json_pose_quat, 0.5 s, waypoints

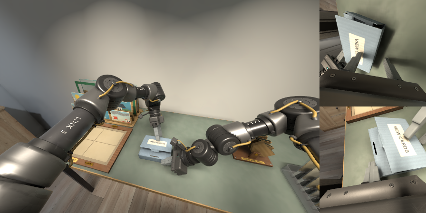R 373 15 30, 8 69 -72, 99 -11 0, 0. L 511 53 40, -58 -24 -77, 81 -10 -58, 65. Base. Camera 135 9 549, 79 8 -61, 11 -99 0
{"right": {"position": [0.373, 0.015, 0.030], "rotation": [0.250, -0.690, -0.618, -0.283], "gripper": 0.000}, "left": {"position": [0.511, 0.053, 0.040], "rotation": [0.125, -0.672, -0.660, 0.313], "gripper": 0.065}, "base": [0.000, 0.000, 0.000]}

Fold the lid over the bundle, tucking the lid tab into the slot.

{"right": {"position": [0.375, 0.015, 0.024], "rotation": [0.251, -0.693, -0.616, -0.281]}, "left": {"position": [0.492, 0.055, 0.053], "rotation": [0.079, -0.691, -0.664, 0.275]}}
